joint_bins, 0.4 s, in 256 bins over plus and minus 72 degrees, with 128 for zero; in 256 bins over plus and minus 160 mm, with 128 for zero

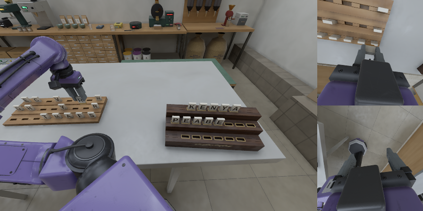R joints 166 51 29 62 7 -156 70, 431 -519 1386, 0 0 -100, -17 -99 0, 94. L joints 78 145 116 114 -27 -129 66, 136 606 1188, 0 1 -100, 72 -69 -1, 29. Torso joints 839. Base. Head 45 46. Camera 107 57 1556, 49 49 -72, 71 -71 0

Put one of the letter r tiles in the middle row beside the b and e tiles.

128 128 128 128 128 128 128 255 112 113 146 138 133 137 151 37 128 128 128 128 128 128
